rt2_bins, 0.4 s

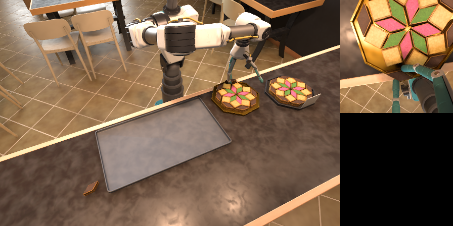R 374 172 32, 4 -3 -100, -67 -74 -1, 105, tips 0 -138 177, 16 9 202, -17 9 202. Base. Camera 950 -452 721, -59 26 -77, 44 90 -4

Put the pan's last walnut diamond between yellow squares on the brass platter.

0 128 128 127 128 128 128 108 128 128 128 128 128 128 128 128 128 128 128 128
